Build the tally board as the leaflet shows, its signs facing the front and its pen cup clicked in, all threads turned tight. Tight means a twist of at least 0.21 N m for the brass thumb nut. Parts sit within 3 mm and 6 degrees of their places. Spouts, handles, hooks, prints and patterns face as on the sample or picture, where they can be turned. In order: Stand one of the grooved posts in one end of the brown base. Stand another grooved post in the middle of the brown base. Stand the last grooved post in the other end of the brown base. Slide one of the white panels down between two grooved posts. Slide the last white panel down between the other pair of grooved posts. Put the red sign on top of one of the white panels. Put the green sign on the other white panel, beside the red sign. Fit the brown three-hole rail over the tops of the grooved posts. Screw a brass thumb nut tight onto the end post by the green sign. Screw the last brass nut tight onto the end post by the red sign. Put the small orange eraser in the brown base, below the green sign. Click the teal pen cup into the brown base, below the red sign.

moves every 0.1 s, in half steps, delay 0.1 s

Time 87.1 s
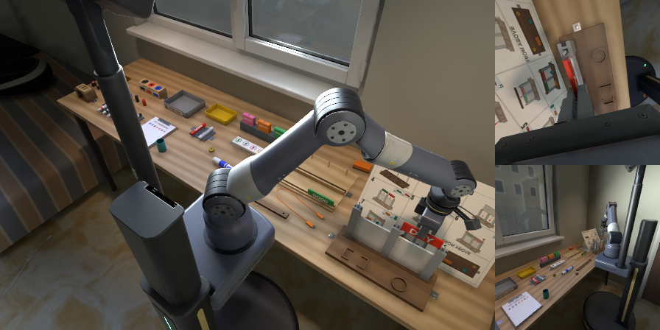C545 R612706381500600500437500422005e539604387

R497502500
hold
hold
R498508501
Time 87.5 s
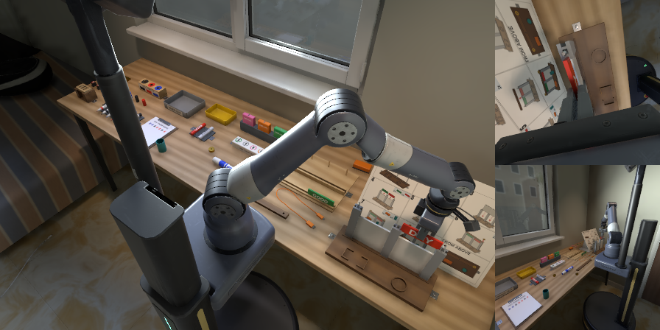C545 R612707381500600500437500422005e540604387

R498518501
R500526500
R500528500
R497524500
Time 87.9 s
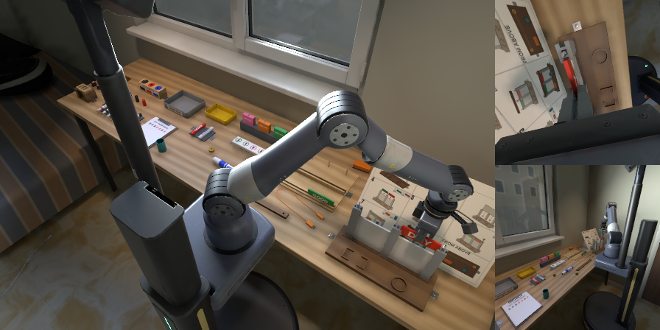C545 R612711381500600500437500422005e541606387

R497516500
R497508500
hold
hold
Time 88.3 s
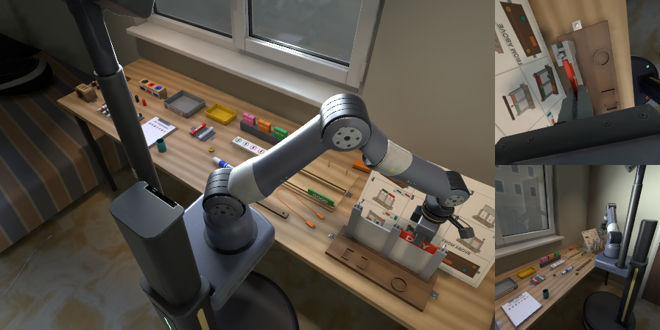C545 R612715381500600500437500422005e543607387

R498500501500500500516
hold
hold
hold
hold
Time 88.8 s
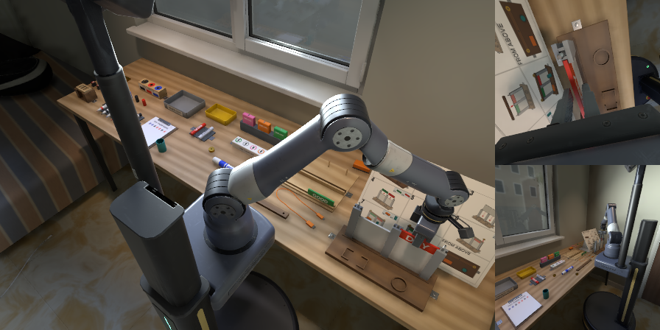C545 R612715381500600500437500422021e543607387

hold
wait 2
R499484498500500500509
R498468501
R497450505
